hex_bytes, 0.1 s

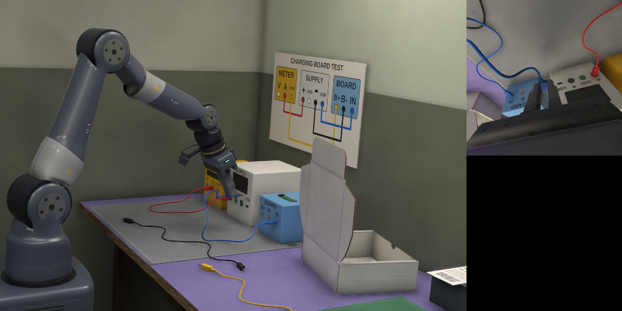R 18 456 1852, 38 90 20, -46 0 89, 16. Base. Camera 1369, 1 19 98, 100 -6 0

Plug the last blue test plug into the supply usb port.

7F6850836800800800FFF800800800
